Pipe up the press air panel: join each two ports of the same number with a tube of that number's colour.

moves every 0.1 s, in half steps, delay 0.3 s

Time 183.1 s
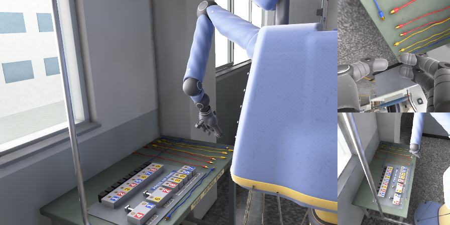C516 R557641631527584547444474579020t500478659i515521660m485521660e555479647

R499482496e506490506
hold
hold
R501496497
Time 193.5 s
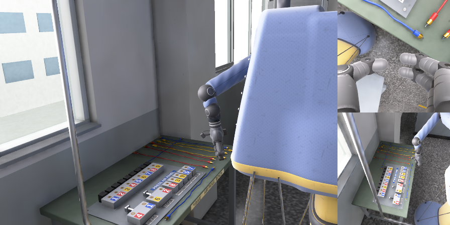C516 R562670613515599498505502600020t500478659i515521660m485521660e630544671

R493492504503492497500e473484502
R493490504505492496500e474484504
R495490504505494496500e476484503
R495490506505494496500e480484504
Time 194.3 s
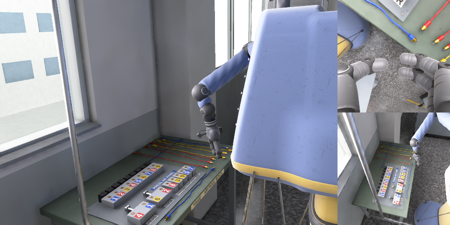C516 R559667616520598505493496600020t500478659i515521660m485521660e617537672

R497488509505496496500e484484501
R499488509505496496500e484482501
R499488509505496496500e484482501
R499488509504496499500e488484502
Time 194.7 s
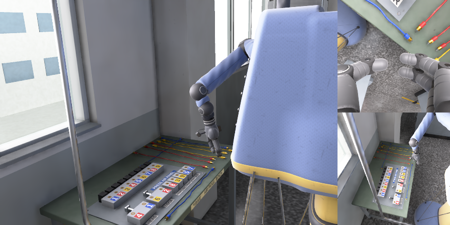C516 R558666619522597509488493599020t500478659i515521660m485521660e612533673

R499490509504496499500e492488500
R500488508503496497500e489490499
R500488508503496497500e489486499
R499490509504496499500e491484499
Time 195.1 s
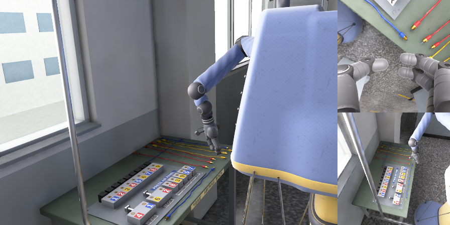C516 R558664622523596513485490598020t500478659i515521660m485521660e608529673

R498490507504498499500e489488497
R500490506503498497500e491490499
R500488506504498499500e493490498
R500490506504498499500e500492500
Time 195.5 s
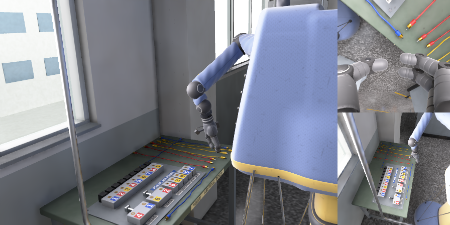C516 R557662624525596516482488598020t500478659i515521660m485521660e605525672

R502492506504498499500e497494499
R501492504504498499500e500496500
R499492503e500490500
R501494502501498497500
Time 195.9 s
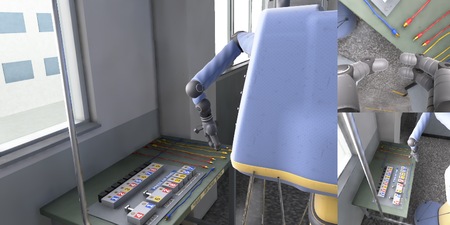C516 R557660627526595519481486597020t500478659i515521660m485521660e603523672

R503494501
R501494502
R501494502502500499500
hold
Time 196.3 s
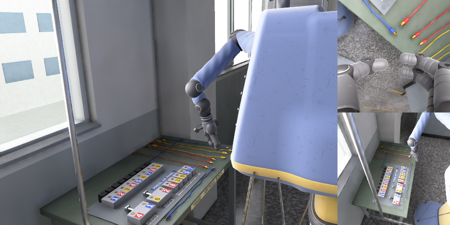C516 R557659628527594520479485597020t500478659i515521660m485521660e601521672

hold
hold
R502496499503490497500
R501498502508478491500
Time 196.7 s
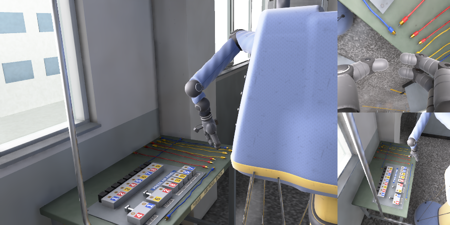C516 R557659629527594521479484597020t500478659i515521660m485521660e601521672

R499508503512468486500e412504487
R499522504517460482500e381504480
R502548506516464485500e383526475
R501576504513472488500e401558476
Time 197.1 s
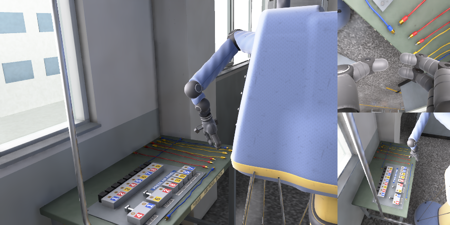C516 R557659630528592528467482593020t500478659i515521660m485521660e590521671

R504588501508482493500e411552475
R504586501506492498500e430542478
R502566499502496499500e467540487
R501546497e492534494
